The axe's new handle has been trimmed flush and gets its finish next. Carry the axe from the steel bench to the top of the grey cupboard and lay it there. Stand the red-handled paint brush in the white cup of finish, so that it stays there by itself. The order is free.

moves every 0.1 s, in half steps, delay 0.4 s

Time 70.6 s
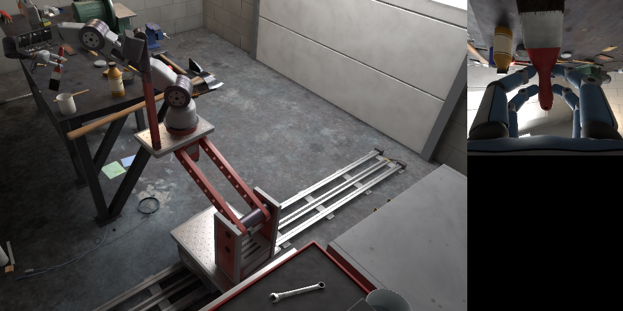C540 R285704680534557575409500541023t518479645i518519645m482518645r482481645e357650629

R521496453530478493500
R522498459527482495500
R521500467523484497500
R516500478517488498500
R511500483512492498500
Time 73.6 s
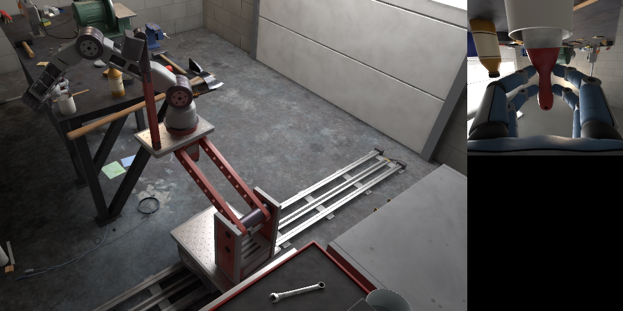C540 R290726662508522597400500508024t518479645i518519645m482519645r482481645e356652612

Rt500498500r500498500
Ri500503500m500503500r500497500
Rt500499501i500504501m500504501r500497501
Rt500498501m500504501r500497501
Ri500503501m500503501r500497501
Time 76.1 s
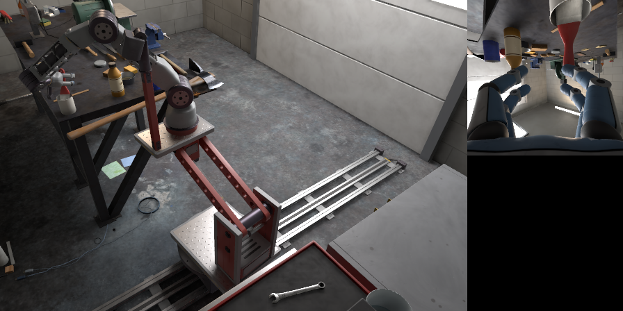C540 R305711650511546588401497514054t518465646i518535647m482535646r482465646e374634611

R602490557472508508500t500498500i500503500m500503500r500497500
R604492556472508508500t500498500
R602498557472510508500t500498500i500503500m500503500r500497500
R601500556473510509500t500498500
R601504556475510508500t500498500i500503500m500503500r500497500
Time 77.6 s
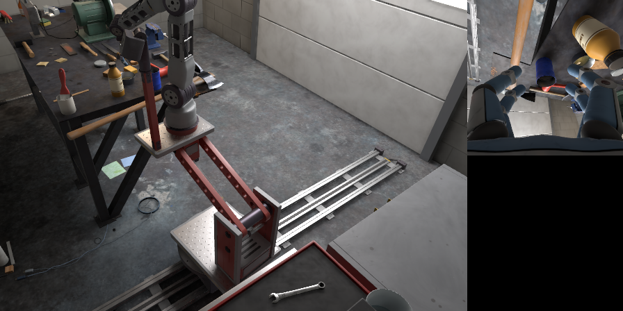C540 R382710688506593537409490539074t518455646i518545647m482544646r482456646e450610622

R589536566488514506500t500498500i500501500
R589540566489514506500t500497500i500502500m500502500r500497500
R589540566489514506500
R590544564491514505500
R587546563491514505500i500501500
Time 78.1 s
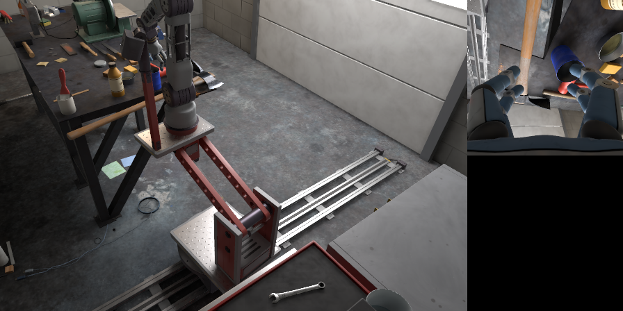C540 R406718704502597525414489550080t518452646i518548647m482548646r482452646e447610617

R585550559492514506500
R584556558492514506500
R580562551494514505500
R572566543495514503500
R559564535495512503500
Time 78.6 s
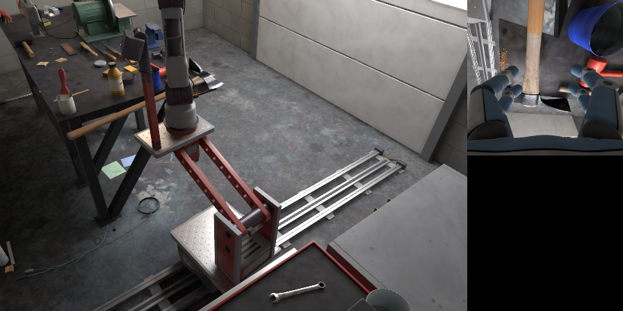C540 R426728718499599517421489560083t518450646i518549647m482549646r482450646e439610632

R545558526496510505500
R530548518497508504500
R518534509498506501500
R506518503
hold
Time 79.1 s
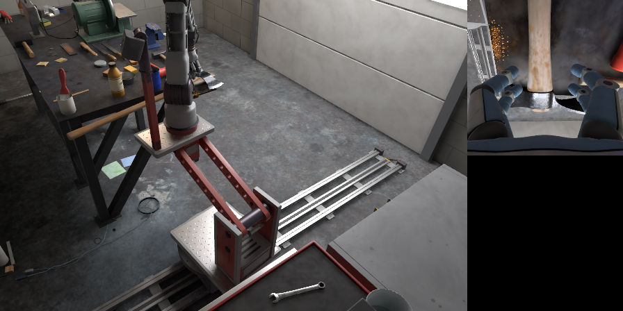C540 R445743729496599511429489570083t518450646i518549647m482549646r482450646e442614656

hold
R500500500
R499504498
R500508496500502500500
R499510494
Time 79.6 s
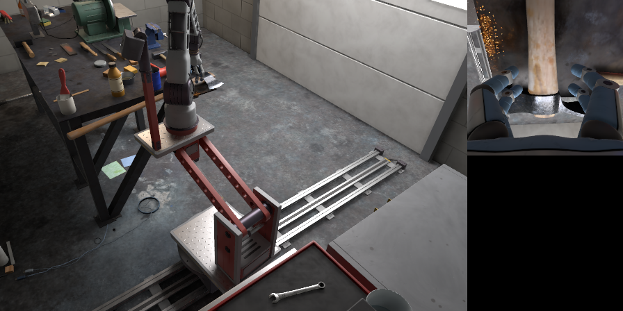C540 R449751732494599509433489573083t518450646i518549647m482549646r482450646e445617665

R500510496500502500500t500502500i500499500m500499500r500502500
R501512497500502500500t500505500i500496500m500496500r500504500
R502512499t500507500i500491500m500490500r500510500
R500512500t500499500i500499500m500499500r500501500
R500512500t500501500i500499500m500500501r500500501
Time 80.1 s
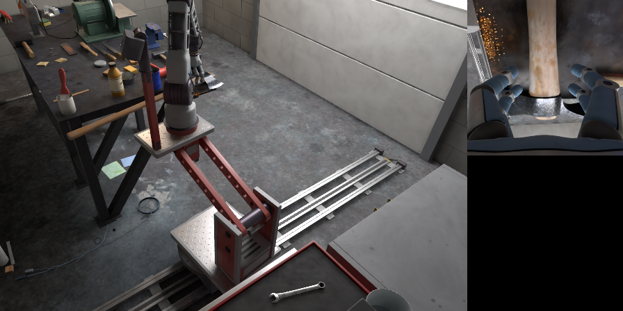C540 R449752731494599509433489574083t518450646i518549647m482549646r482450646e445617665

R500512500i500502500m500502500
R500512500t500501500
R500512500
R500512500
R500512500
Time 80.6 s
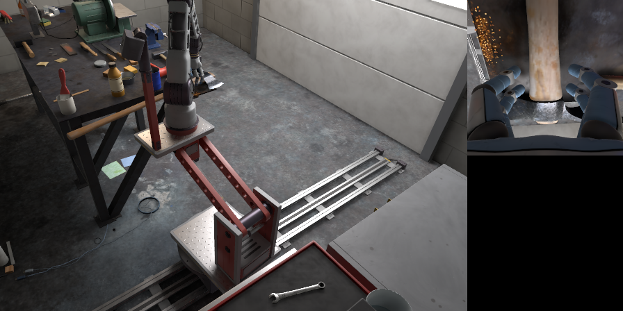C540 R450755731495599509434489574076t518454647i518545647m482545647r482454647e445618667

R500512500
R500512500
R499512498
R499512498
R500512500
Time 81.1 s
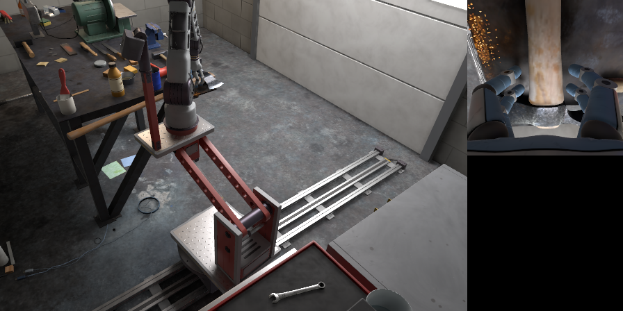C540 R450758731495599509434489574075t518454647i518545647m482545646r482454647e445619670

R500500500
hold
hold
hold
hold
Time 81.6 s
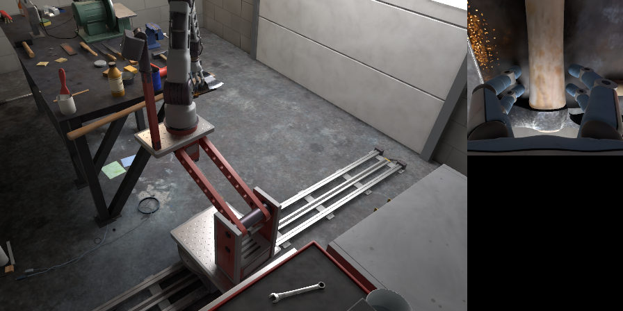C540 R450760730495599509434490574075t518455646i518545647m482545646r482455646e446620672

hold
Rt500503500i500497500m500497500r500502500
Rt500505500i500495500m500495500r500504500
Rm500495500
Rt500505500i500495500m500495500r500505500
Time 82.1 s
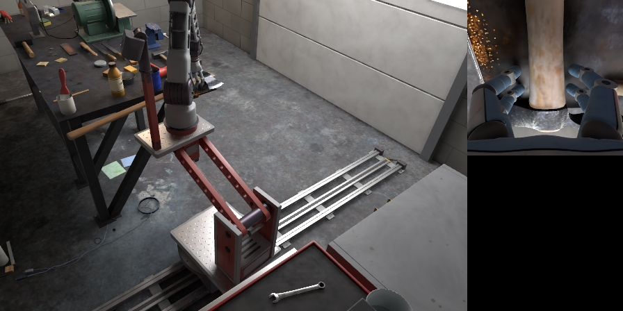C540 R450760730495599509434490574075t518454647i518545647m482545646r482454647e446620672

Rt500505500i500495500m500495500r500505500
Rt500505500i500495500m500500501r500505500
Rt500505500i500495500m500501500r500505500
Rt500505500i500495500r500505500
Rt500505500i500499500r500505500
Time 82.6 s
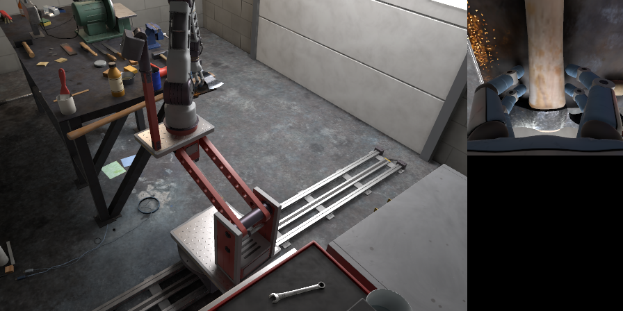C540 R450760730495599509434489574064t518460647i518540647m482541646r482458647e446620672

Rt500505500i500501500r500505500
Rt501500500i500499500m500499500r500501500
Rt500510498i500483497m500484498r500515497
Rt500522493i500464489m500466492r500532490
Rt500532487i500452479m500452482r500546479
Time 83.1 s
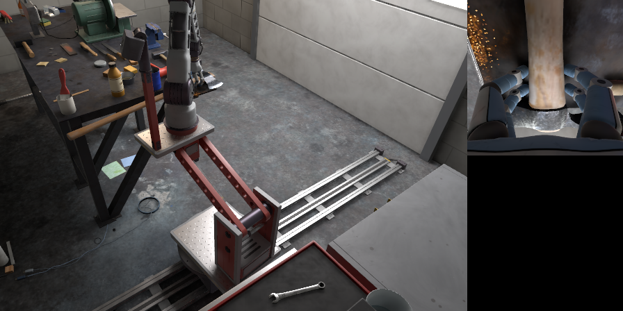C540 R449760730495599509434489574054t518467647i518537647m482541647r482464647e446620672

Rm500454483r500544480
Ri500454480
Rr500543481
hold
hold
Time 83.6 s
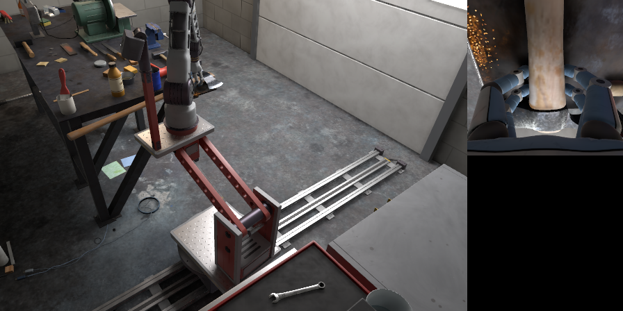C540 R449760730495599509434489574048t518471646i518534646m482538646r482468646e446620672

hold
hold
R501492502
R501490502
hold
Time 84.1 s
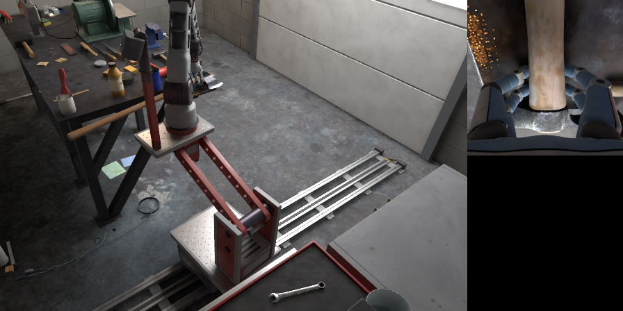C540 R450760730495599509434490574047t518471646i518534646m482538646r482468646e446620672

hold
R501486502
R500480500
R500468500
R500454500
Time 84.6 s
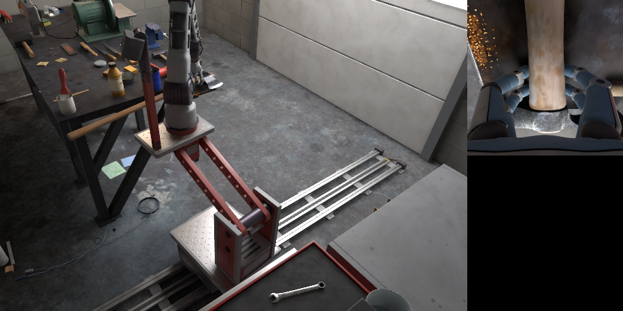C540 R450760730495599509434490574047t519471646i518534646m482538646r482468646e446620672

R500436500503500501500
R502408499
R502392499
R502386499
R501390497
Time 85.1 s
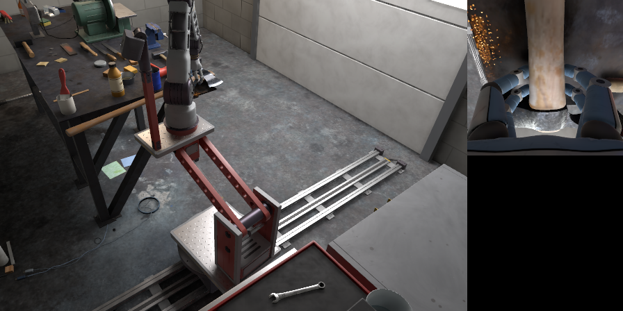C540 R449756731495599509434490574047t519471646i518534646m482538646r482468646e445619670

R502386499
R500386500
R500386500
R500388500
R500392500
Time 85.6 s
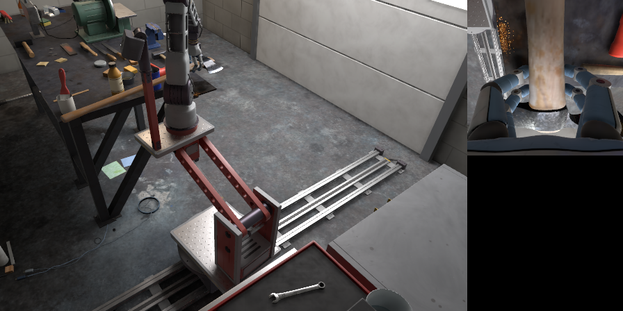C540 R450733730495599509434490574047t519471646i518534646m482538646r482468646e443613652

R500406500
R502418499
R502436499
R502450499
R500470500
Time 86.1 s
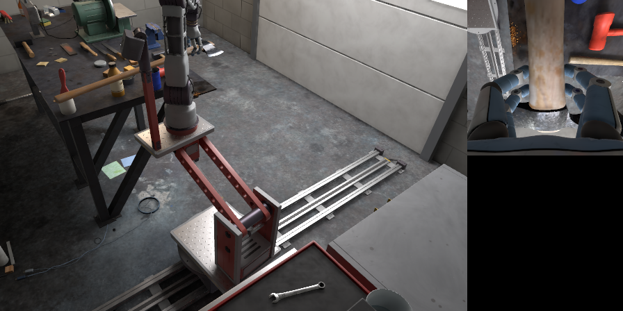C540 R449708730495599509434490574047t519471646i518534646m482538646r482468646e442610639

hold
hold
hold
B499499502
B499498506
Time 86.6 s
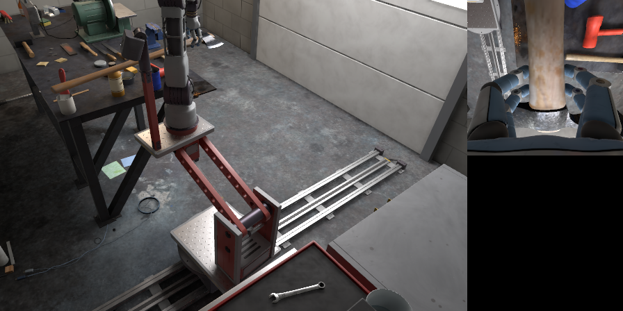C540 R450699730495599509434490574047t519471646i518534646m482538646r482468646e441610635

B500497512
B500496517
B499495522
B499493527
R501488497 B499491532
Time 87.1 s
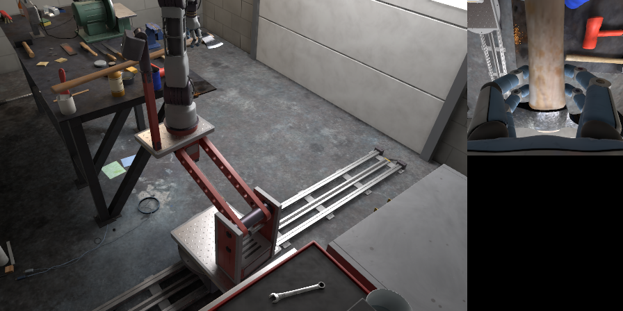C540 R449699730495599509433490574047t519471646i518534646m482538646r482468646e441610635

R502488499503500501500 B498489537
B497487541
B497484545
B496482550
B494479554
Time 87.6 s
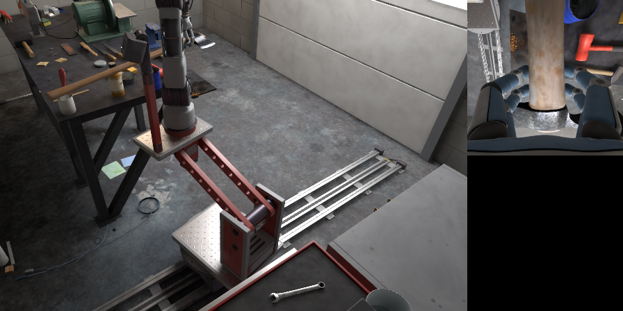C540 R439699729494599509428490568047t519471646i518534646m482538646r482468646e439610632

B492477559
R502486499504500503500 B490473562
B488471566
B485468569
B482466573
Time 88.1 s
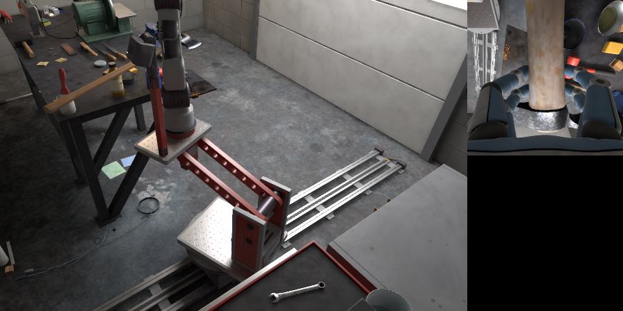C540 R421699723493599508418490556047t519471646i518534646m482538646r482468646e437610628

B479463576
B475461579
B470459582
B465458584
B460458586
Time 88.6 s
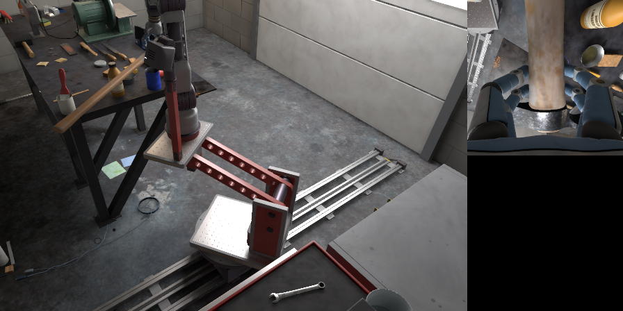C540 R402699709490599506406489532047t519471646i518534646m482538646r482468646e441610622

B455458588
B451459590
B446460591
R502484499501500502500 B442463592
B438466593
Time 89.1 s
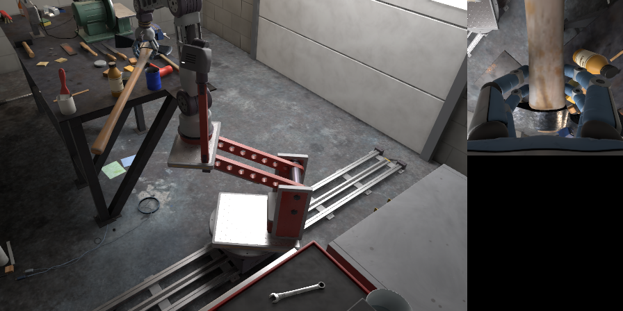C540 R394699688489599503401489504047t519471646i518534646m482538646r482468646e455610615

B435469594
B433473595
B431478594
B430483594
R503486501501500502500 B429487593
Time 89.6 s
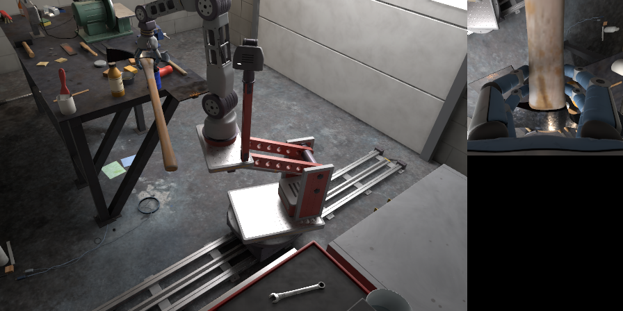C540 R403699658489599499405489472047t519471646i518534646m482538646r482468646e483610610

B430492593
B431497592
B434501590
B436505588
B440509587
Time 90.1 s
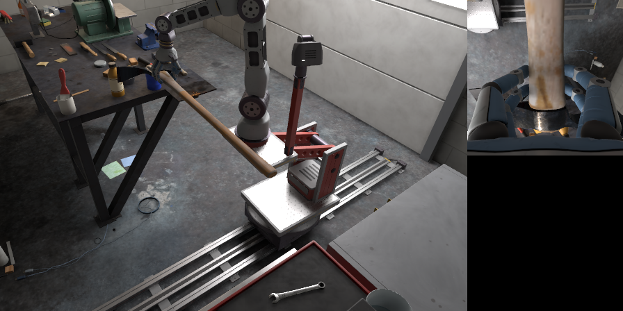C540 R431699626490599496419490443047t519471646i518534646m482538646r482468646e521610607

B444513585
B448515583
B452516580
B457517577
B462519573
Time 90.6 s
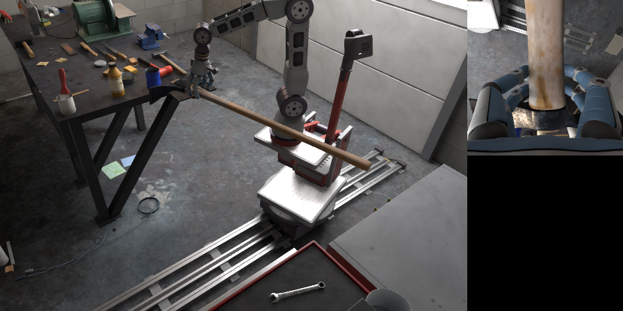C540 R467699598491599494438490422047t519471646i518534646m482538646r482468646e563610606

B466519570
B470518567
B474518564
B478517560
B480516555
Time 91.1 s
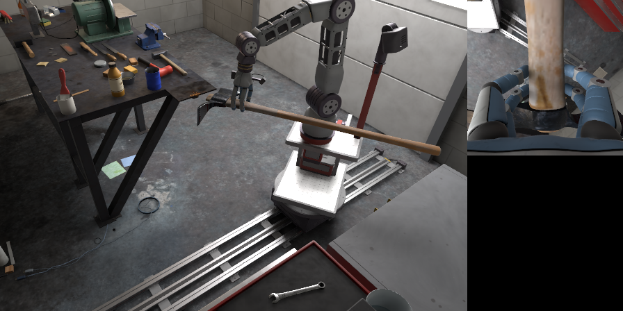C540 R515699572494599492464490407047t519471646i518534646m482538646r482468646e601610608

R499484503498500501500 B483514551
B486513547
B489512543
R500486500498500501500 B492510537
B493509533
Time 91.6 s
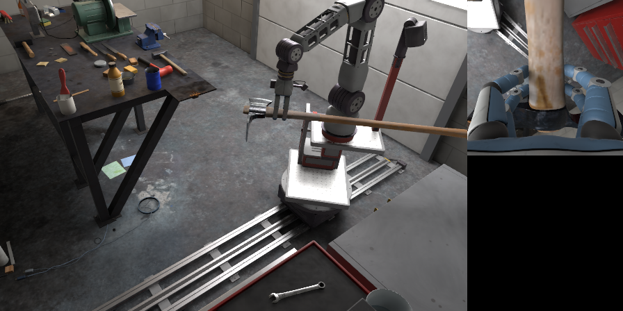C540 R552699557496599491485490402047t519471646i518534646m482538646r482468646e630610611

B494507528
B495506523
B497504518
B498503513
B499502508
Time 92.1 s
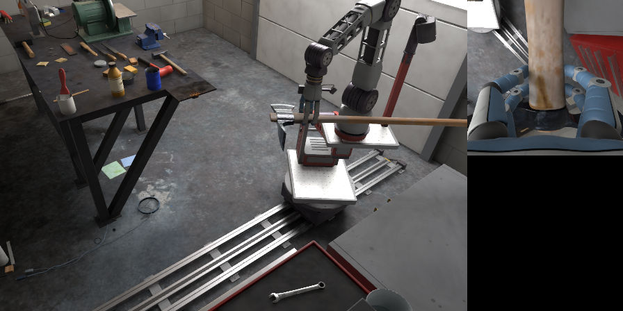C540 R577699548497599490499490400047t519471646i518534646m482538646r482468646e647610613

hold
R501486502496500500500
hold
hold
R507490492498498501500
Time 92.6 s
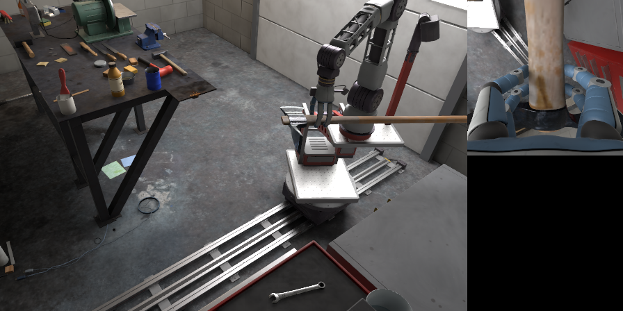C540 R586699546497599490504490401047t519471646i518534646m482538646r482468646e654610614

R512494480
R521500467498496501500
R525502458498494501500
R535506446498492501500
R541510436497490499500
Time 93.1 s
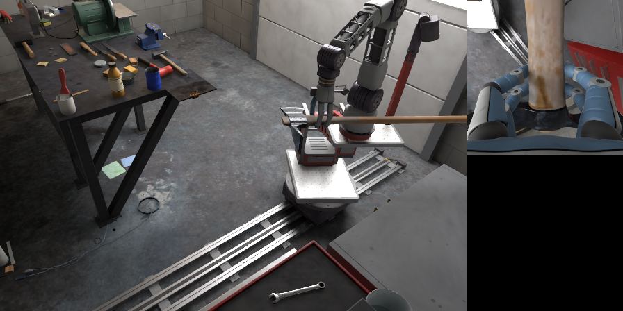C540 R586700546498599489504489401047t519471646i518534646m482538646r482468646e654610614

R547516426497488499500
R550520418496488500500
R554520413496488502500
R554518413496488502500
R554520413497486499500
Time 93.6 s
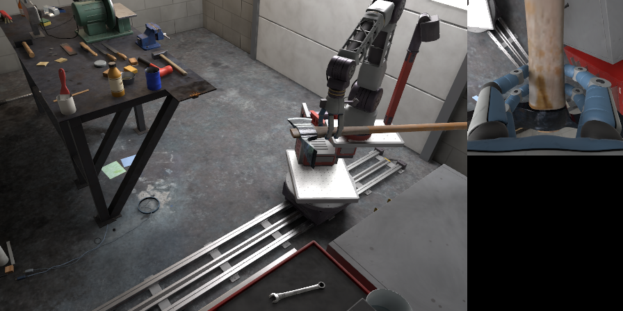C540 R595705532499599490510490401047t519471646i518534646m482538646r482468646e651611609

R553520416497486499500
R555520415497488499500
R555518415496488500500
R555518415496488500500
R556518417497488499500
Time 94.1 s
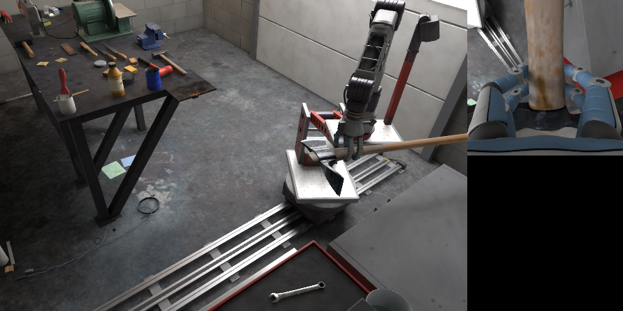C540 R608714509500599490521490403047t519471646i518534646m482537646r482468646e647613595

R558518416497488499500
R558520416496488500500
R558518416496488500500
R558518416497488499500
R558518416497488499500
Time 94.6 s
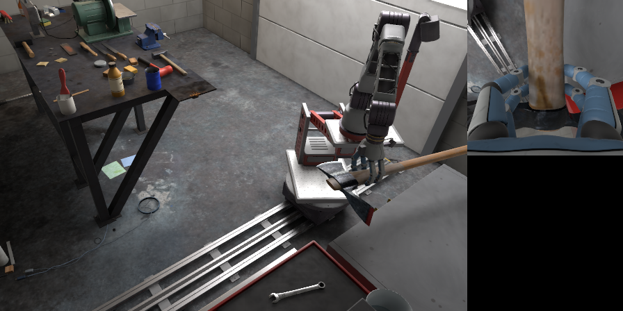C540 R620722490501599490530490405047t519471646i518534646m482538647r482468646e646619578

R559520418496486500500
R559520418496486500500
R558522420496488500500
R556526421497488499500
R555528424497488499500
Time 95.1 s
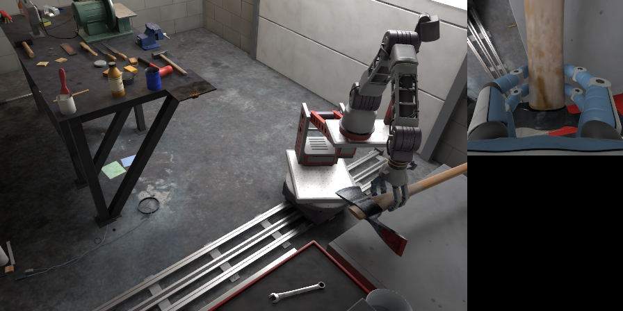C540 R635731468502599490540490409047t519471646i518534646m482537647r482468646e649629559

R551528428496488500500
R545524438496490500500
R535518450496492500500
R527516461497494499500
R519510472495494498500
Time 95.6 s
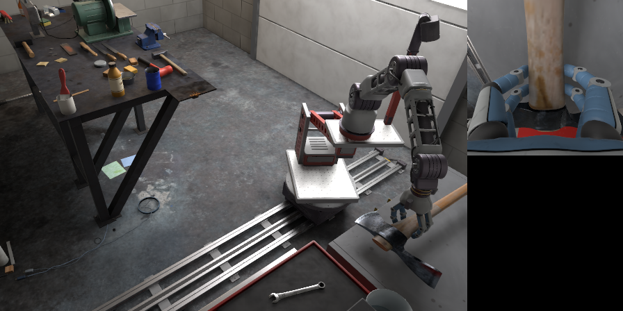C540 R649741447504600491550490414047t519471646i518534646m482537647r482468646e654644541

R514506479
R509494491497498499500
R503488496
hold
hold
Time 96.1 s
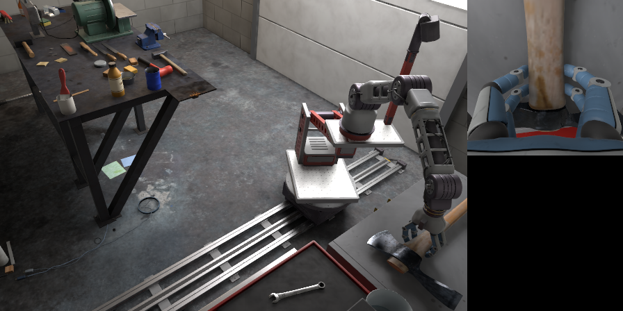C540 R658750435504599491556490418047t519471646i518534646m482537647r482468646e658657531

R499484503
R499486503
R501490502
R500494500
R500496500
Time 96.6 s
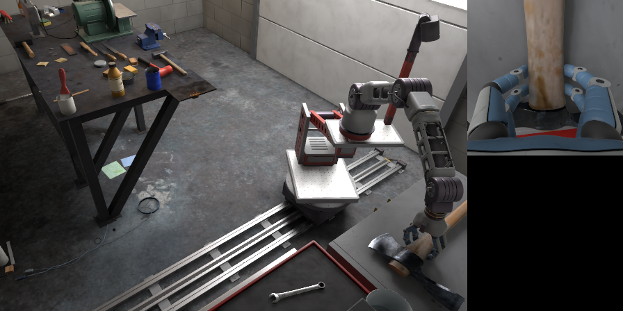C540 R659752433504599491557490418047t519471646i518534646m482537647r482468646e658659529

R498496501
R499496503
R499498503497500499500
R501498502
R501498502
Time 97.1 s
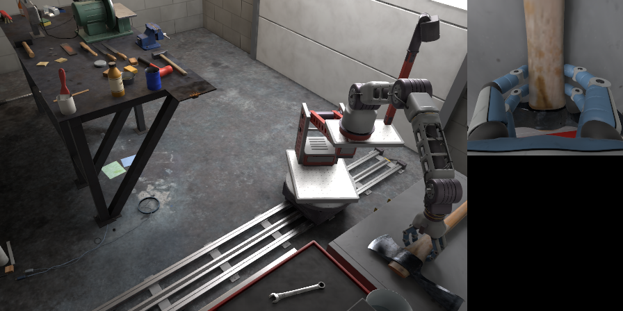C540 R659754433504599490557490418047t519471646i518534646m482537647r482468646e658660529

R501502502
R500486500500500500500
hold
hold
R499486503
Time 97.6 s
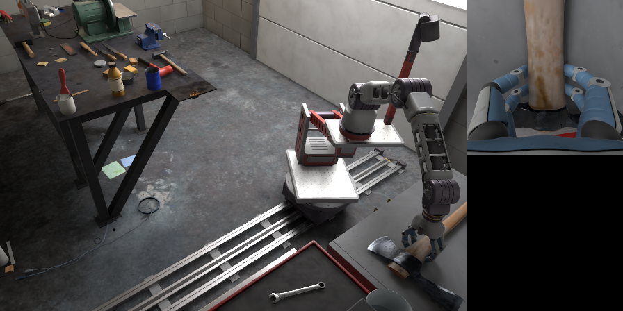C540 R659755434505599489557488419047t519471646i518533646m482537647r482468646e658660529

hold
hold
R501500502503500501500t500520493i500469490m500469491r500530490
Rt500505499i500492499m500492499r500508499
R501500502t500499500i500500501m500501500r500500501
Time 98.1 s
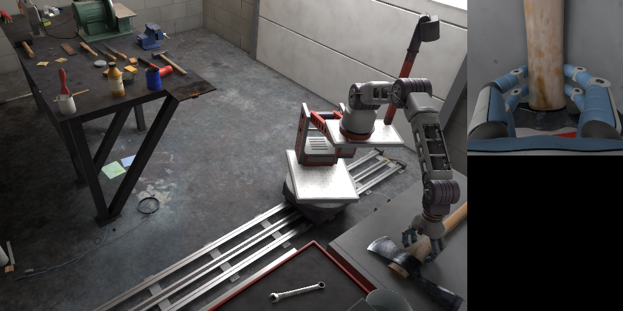C540 R659755433505599489557488419046t519471646i518533646m482537647r482468646e658660529

R499502503502500499500i500501500r500499500
hold
Rt500500499i500500499m500499500
R501502502t500497500i500502500m500502500r500497500
Rt500496500i500501500m500501500
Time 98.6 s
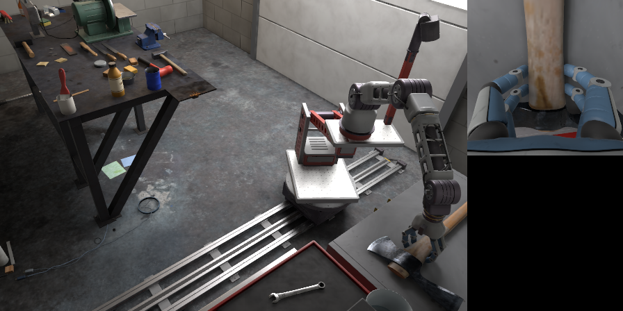C540 R659755433504599489557489419050t519469646i518535647m482539647r482467647e658660529

R499494503t500493501i500505500m500505500r500492501
R499486503t500496501i500502500m500502500r500494501
R496472505t500495501i500504500m500504500r500493500
R496462509i500502500m500501500r500498500
R489448517t500494500i500505500m500505500r500496500
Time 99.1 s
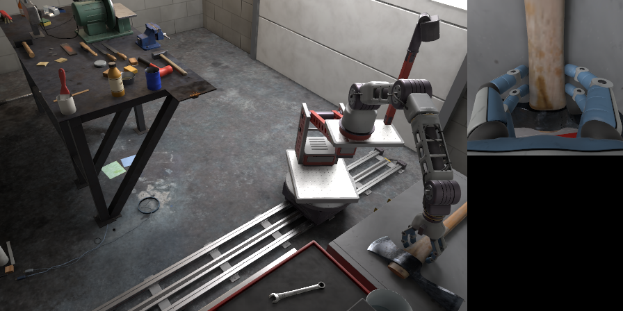C540 R659755434505599490557489419055t519466646i518538647m482541647r482465646e658660529

R483440524t500497500i500502500m500502500r500499500
R475430534t500495500i500505500m500505500r500496500
R471426540t500498500i500503500m500503500r500498500
R469422543t500495500i500506500m500506500r500495500
R469424543t500497500i500503500m500503500r500498500
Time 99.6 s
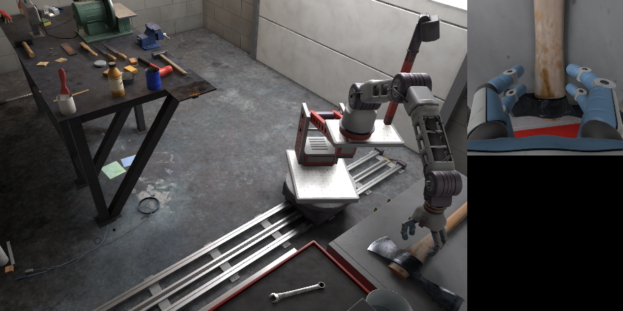C540 R657746436505599490557489419069t519458647i518543647m482546647r482457647e658656532

R470426543t500495500i500505500m500505500r500495500
R472434537t500493500i500507500m500507500r500493500
R477450530t500490500i500510500m500510500r500490500
R486466521t500489500i500511500m500511500r500488500
R494482510t500488500i500511500m500511500r500488500
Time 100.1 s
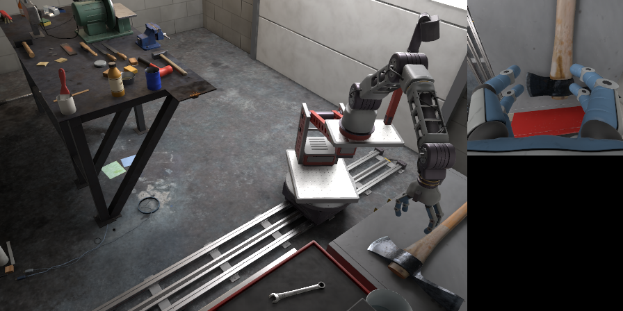C540 R650728446505599490557489419079t519453647i518548647m482552647r482453647e654642543

R497492504t500488500i500512500m500511500r500488500
Rt500490500i500512500m500509500r500489500
Rt500493500i500509499r500490499
Rt500495500i500505500m500502500
Ri500502500
